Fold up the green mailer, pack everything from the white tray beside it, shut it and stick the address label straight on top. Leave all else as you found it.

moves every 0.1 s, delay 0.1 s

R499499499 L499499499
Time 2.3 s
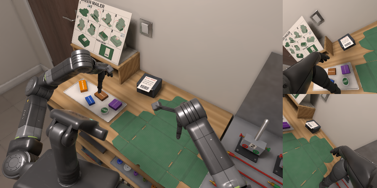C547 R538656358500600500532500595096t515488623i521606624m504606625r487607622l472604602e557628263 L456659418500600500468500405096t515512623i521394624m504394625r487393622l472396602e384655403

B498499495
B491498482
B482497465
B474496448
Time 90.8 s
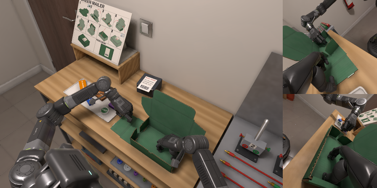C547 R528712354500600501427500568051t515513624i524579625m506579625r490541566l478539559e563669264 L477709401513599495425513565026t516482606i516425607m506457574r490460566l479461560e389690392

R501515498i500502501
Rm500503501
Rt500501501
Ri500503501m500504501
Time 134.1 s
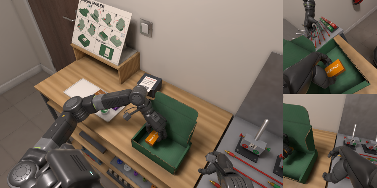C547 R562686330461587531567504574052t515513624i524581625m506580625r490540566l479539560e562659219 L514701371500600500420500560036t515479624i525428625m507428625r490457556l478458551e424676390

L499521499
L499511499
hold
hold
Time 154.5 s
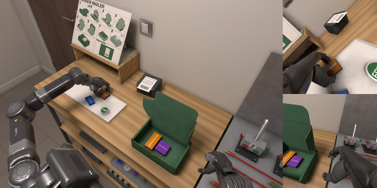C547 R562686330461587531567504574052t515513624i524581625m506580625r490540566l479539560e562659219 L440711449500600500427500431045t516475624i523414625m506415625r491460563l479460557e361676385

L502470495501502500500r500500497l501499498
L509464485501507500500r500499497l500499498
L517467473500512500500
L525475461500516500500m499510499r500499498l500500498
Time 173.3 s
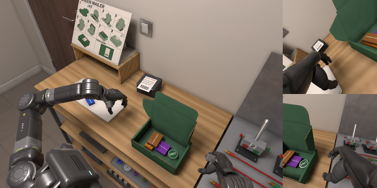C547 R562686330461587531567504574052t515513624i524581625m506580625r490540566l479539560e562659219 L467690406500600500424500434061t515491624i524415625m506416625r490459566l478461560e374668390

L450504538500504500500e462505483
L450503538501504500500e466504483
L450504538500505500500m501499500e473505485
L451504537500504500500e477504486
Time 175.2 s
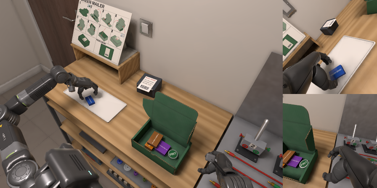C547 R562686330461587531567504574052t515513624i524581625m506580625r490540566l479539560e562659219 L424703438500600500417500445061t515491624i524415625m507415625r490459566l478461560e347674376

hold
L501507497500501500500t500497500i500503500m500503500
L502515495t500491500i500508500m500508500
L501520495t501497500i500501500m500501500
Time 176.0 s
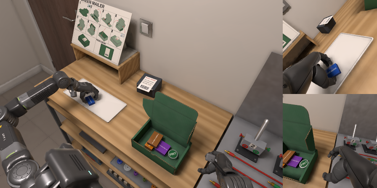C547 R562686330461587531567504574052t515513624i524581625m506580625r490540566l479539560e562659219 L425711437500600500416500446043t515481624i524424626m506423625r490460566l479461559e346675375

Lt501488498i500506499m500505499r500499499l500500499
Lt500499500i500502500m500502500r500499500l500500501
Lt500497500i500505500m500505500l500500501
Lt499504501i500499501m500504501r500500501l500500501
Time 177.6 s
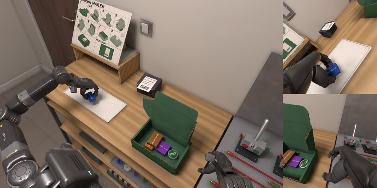C547 R562686330461587531567504574052t515513624i524581625m506580625r490540566l479539560e562659219 L429700434500600500417500444031t515477624i524431625m506431625r490460559l479461554e348674377

L545480465500495500500e521491514
L546483464500495500500
L547483463500495500500r499499499l500499499
L547485463500496500500
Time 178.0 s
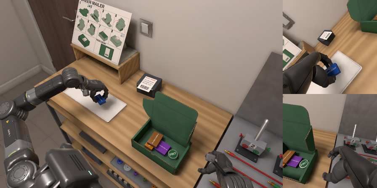C547 R562686330461587531567504574052t515513624i524581625m506580625r490540566l479539560e562659219 L446692421500600500420500439031t515477624i524431625m506431625r490459557l479460552e356671382

L548487463500495500500
L548490463500495500500t501478494r500499499l500499499
L547493463500495500500e544487514
L548496463500495500500
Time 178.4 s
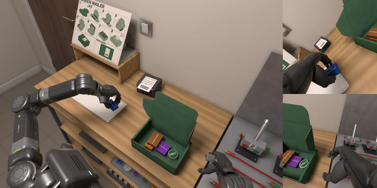C547 R562686330461587531567504574052t515513624i524581625m506580625r490540566l479539560e562659219 L465688408500600500424500434031t515477624i524431625m506431625r490458556l478459551e370668389

L547498463500495500500
L549499462500495499500
L548500463500496499500
L548500463500496500500e557488500
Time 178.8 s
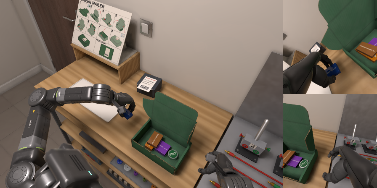C547 R562686330461587531567504574052t515513624i524581625m506580625r490540566l479539560e562659219 L483688394500600500429500430031t514477624i524431625m506431625r490457556l478458551e389664393

L547499463500495500500
L547499463500495500500
L547499463500495499500
L547500463500495499500
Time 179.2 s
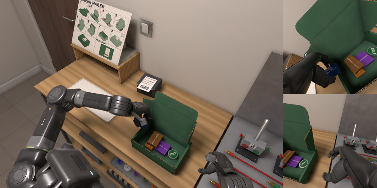C547 R562686330461587531567504574052t515513624i524581625m506580625r490540566l479539560e562659219 L502688380500600499433499425031t514477624i524431625m506431625r490457556l478458551e411660392

L547500464501495499500e557490478
L547500463501495500500e556491474
L540507469500496500500e546496476
L527521478500497500500
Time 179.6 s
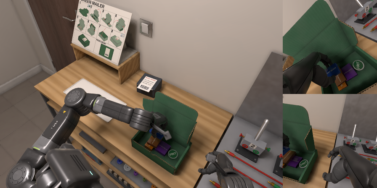C547 R562686330461587531567504574052t515513624i524581625m506580625r490540566l479539560e562659219 L520688367500600500438500421031t514477624i524431625m506431625r490457556l478458551e433656384

L513531489
L503536496
L500532499
L499526500500500499500
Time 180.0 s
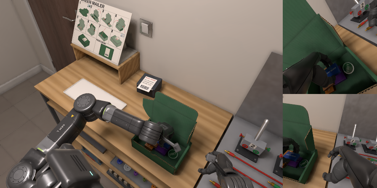C547 R562686330461587531567504574052t515513624i524581625m506580625r490540566l479539560e562659219 L526700362499600500440500420031t514477624i524431625m506431625r490457556l478458551e442660381

L499516500
L498509500m500510497r500499500
hold
hold
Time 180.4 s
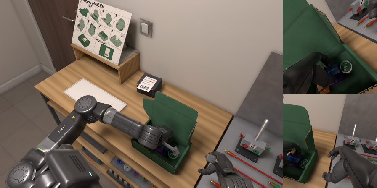C547 R562686330461587531567504574052t515513624i524581625m506580625r490540566l479539560e562659219 L526705362501600501440501420030t515477624i524431625m506431624r490457556l478458551e442664381

hold
L499501500
L500498499
L502497497
L504498495e507496495
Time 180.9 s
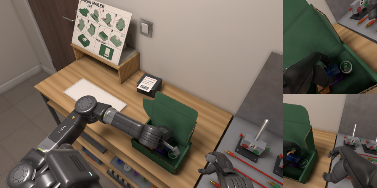C547 R562687330460587531567504574052t515513624i524581625m506580625r490540566l479539560e562659219 L526704362500600500440500420030t514477624i524431625m506431624r490457556l478458551e442664381

L504501495t503477493i498511497
L502503497
L500504499
L499504500
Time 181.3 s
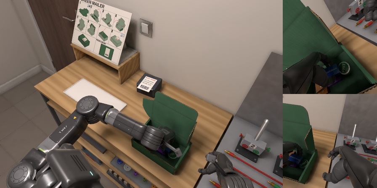C547 R562686330461587531567504574052t515513624i524581625m506580625r490540566l479539560e562659219 L528705361500600500440500420030t514476624i523431625m506431625r490457556l478458551e444663380

hold
hold
Rt500497500i500502500m500503500 Lt502483496i499509498m500508498
Rt500491500i500508500m500509500 Lt501494499i500503499m500503499
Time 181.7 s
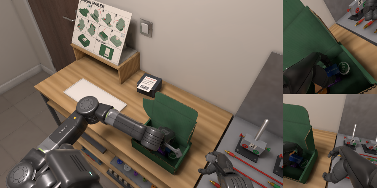C547 R562686330461587531567504574053t515513624i524581625m506580625r490540566l479539560e562659219 L528705361500600501440501420030t514476624i523431625m506431625r490457556l478458551e444664380

Rt500486500i500513500m500514500 Lt500501500i500499500m500499500
Rt500486500i500513500m500513500 Lt500501500i500498500m500499500
Lt500501500i500498500m500498500
Lt500502500i500498500m500498500
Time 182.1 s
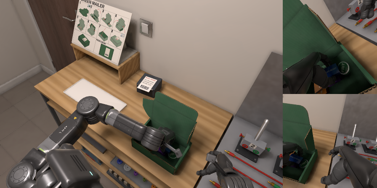C547 R562687330460587531567504574082t515499625i524595625m506595625r490540566l479539560e562659219 L528706361500600500440500420034t514479624i523429625m506430625r490457556l478458551e444664380

Lt500505500i500495500m500494500r500501501l500501501
Lt501508500i500492500m500491500r500500503l501503503
Lr500501505l500501504
Lr500503505l500501503
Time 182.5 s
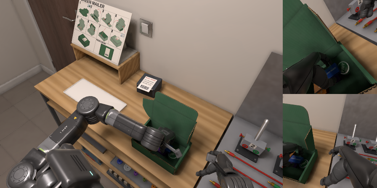C547 R562686330461587531567504574085t515496624i524596625m506597625r490540566l479539560e562659219 L528706361500600500440500420047t515485624i524423625m506422625r490457558l478460552e444664380

Lt500501500r500502505l500500505
Lr500501504
Ll501500504
L499498499r500500502
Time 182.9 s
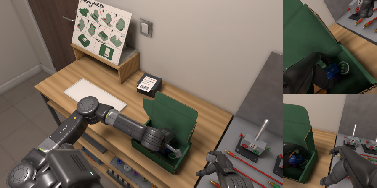C547 R562686330461587531567504574085t515496624i524596625m506597625r490540566l479539560e562659219 L528706361500600500440500420052t515487624i524420625m506420625r490460564l478461558e444664380

L498495500
L496479501r500500501
L493462504
L487452507499500499500
L478455511497500497500e478481509
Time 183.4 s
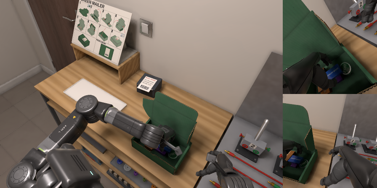C547 R562686330460587531567504574085t515496624i524596625m506597625r490540566l479539560e562659219 L527700361500600500440500420052t515487624i524420625m506420625r490460566l479461559e443661380

L463467517494500493500e458492521
L450480522492500490500e440504529
L442490525491500489500
L441492526491500488500
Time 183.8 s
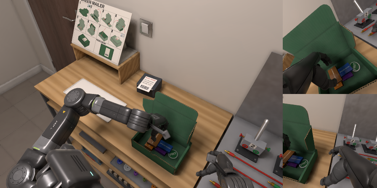C547 R562686330460586531567504574085t515496624i524596625m506597625r490540566l479539560e562659219 L516687366508600494440500420052t515487624i524420625m506420625r490460566l479461559e429657387

L441491527490500488500
L444491528490500487500
L454490534488500486500
L468490539488500485500e436522497
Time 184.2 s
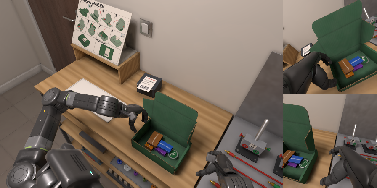C547 R562686330461587531567504574085t515496624i524596625m506597625r490540566l479539560e562659219 L495683376524595482440500420052t515487624i524420625m506420625r490460566l479461559e399666394

L485489544487500484500e454519495
L497489547487500483500e470516495
L506490548487500483500
R497500501 L511493545488500483500
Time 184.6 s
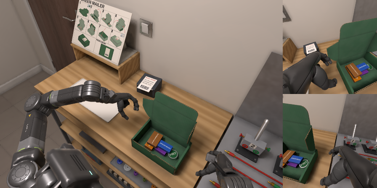C547 R562686330461587531567504574085t515496624i524596625m506597625r490540566l479539560e562659219 L488679391543584468440500420052t515487624i524420625m506420625r490460566l479461559e380673392

R485505511 L517503526491500487500
R470510523500499500500 L522514505495500493500
R460513531e505489530 L525522488
R460512530e503486533 L523522483
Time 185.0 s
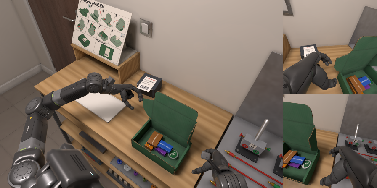C547 R557688334460587531567504575085t515496624i524596625m506597625r490540566l479539560e563658222 L494680402556571458440500420052t515487624i524420625m506420625r490460566l479461559e381679392

R473507519e502491521 L515514487500499499500
R487503508 L506507493
hold
hold
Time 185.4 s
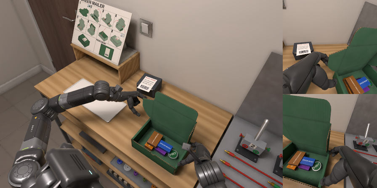C547 R546692343460587530566504575085t515496624i524596625m506597625r490540566l479539560e564655231 L500686398557571458440500420052t515487624i524420625m506420625r490460566l479461559e384681393

hold
hold
hold
R500499498 L499499500
hold
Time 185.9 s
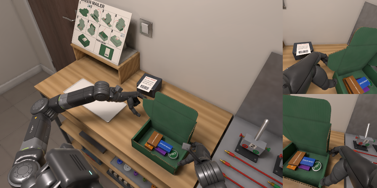C547 R546692343460587531566504575085t515496624i524596625m506597625r490540566l479539560e564655231 L500686398557571458440500420052t515487624i524420625m506420625r490460566l479461559e384681393

hold
hold
R496505503 L498499500
R493511505
R493516504
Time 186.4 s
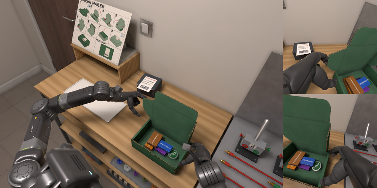C547 R546692342460587531566504575085t515496624i524596625m506597625r490540566l479539560e564655231 L500686398557571458440500420052t515487624i524420625m506420625r490460566l479461559e384681393

R496515501 L500499500
R499515499
R499518499
R499518499t497502500i499501500
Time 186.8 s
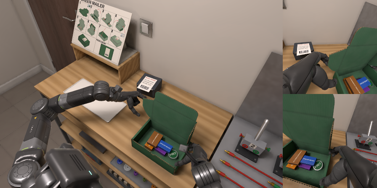C547 R545696344460586531566504575087t517495624i525596625m506597625r490540566l479539560e564657232 L500686399557571458440500420052t515487624i524420625m506420625r490460566l479461559e384681393

Rt495503500i498501500
R498517500498500499500t493504500i497501500
Rt491505500i496501500 L500499501
Rt490506500
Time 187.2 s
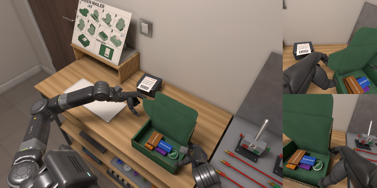C547 R545697344460586532566502575088t521493624i526596625m506597625r490540566l479539560e564658232 L500686398557571458440500420052t515487624i524420625m506420625r490460566l479461559e384681393

Rt489506501i496502500
Rt488507501i496501500
Rt487507501i496501500 L501498501
Rt487508500i496502500
Rt486508500i496502500
